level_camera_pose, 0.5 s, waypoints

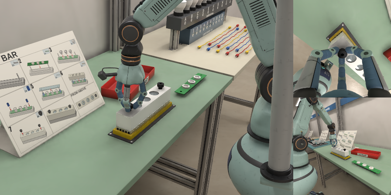R -29 543 1020, 0 100 0, 17 0 98, 19, tips 0 -17 146, 15 9 146, -16 8 146. Base. Camera 647, 2 45 89, 100 -5 0
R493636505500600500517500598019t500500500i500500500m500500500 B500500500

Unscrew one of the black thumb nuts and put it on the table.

R493635505500600500419500559005t500513494i486490492m515493492
